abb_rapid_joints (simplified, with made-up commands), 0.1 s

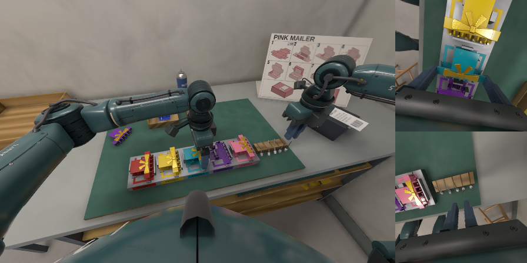R joints 104 63 -106 107 -85 85 30, 438 -308 956, 0 0 -100, 23 -97 0, 14. L joints 76 14 -81 96 78 -97 4, 410 -8 907, -2 0 -100, 97 23 -2, 100. Torso joints 380. Base. Head 0 46. Camera 110 0 1310, 70 0 -72, 0 -100 0
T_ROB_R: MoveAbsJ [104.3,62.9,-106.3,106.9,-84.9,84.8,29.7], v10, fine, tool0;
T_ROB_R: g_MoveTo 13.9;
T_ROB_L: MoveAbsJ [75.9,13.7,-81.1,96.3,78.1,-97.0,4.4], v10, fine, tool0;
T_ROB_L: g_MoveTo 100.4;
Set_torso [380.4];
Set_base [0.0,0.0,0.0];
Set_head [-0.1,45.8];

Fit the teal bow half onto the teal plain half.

T_ROB_L: MoveAbsJ [76.2,14.1,-81.1,97.4,77.6,-97.1,5.1], v50, fine, tool0;
T_ROB_L: g_MoveTo 92.6;
Set_head [0.0,45.8];
